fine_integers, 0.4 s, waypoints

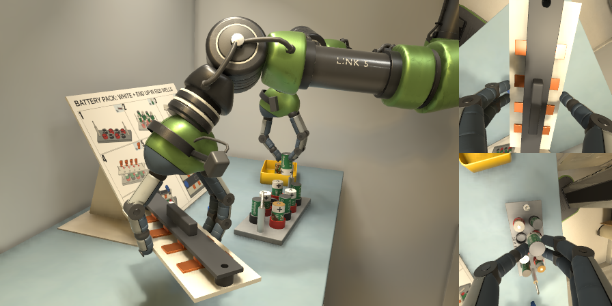R 487 -143 137, -20 9 -98, -88 42 22, 17, tips 0 -18 145, 12 17 147, -12 16 147. L 685 236 123, 0 0 -100, 86 51 0, 74, tips 0 46 145, 12 -45 147, -12 -45 147. Base. Camera 642 675 348, -3 -97 -25, -100 2 4
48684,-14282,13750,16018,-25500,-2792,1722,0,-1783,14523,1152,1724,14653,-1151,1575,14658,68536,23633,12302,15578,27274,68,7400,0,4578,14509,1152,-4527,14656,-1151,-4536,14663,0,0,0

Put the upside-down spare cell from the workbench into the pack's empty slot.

51759,-13032,11748,15925,-25663,-2719,246,0,-941,14229,1152,1096,14458,-1152,848,14453,68424,23623,12494,15576,27267,62,5914,0,2304,14245,1152,-2441,14453,-1151,-2548,14462,11,5,1
